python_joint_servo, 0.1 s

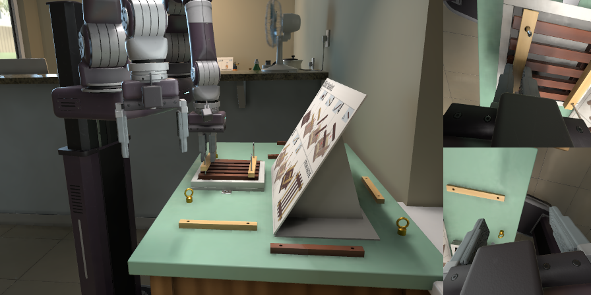R joints 41 14 25 114 0 27 14, 304 -399 173, 1 0 -100, -82 -57 -1, 94. L joints -51 28 38 99 0 16 153, 275 -73 64, -1 1 -100, 98 21 0, 15. Torso joints 783. Base. Camera 647 -975 338, -34 91 -25, 94 34 -2
right.servo_j([0.712, 0.238, 0.436, 1.991, 0.009, 0.467, 0.240])
right.gripper.move(0.094)
left.servo_j([-0.882, 0.488, 0.662, 1.722, 0.000, 0.277, 2.666])
left.gripper.move(0.015)
torso.move(0.783)
base.move(0.000, 0.000, 0.000)

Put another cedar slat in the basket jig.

left.servo_j([-0.883, 0.503, 0.667, 1.713, 0.001, 0.264, 2.667])
left.gripper.move(0.000)
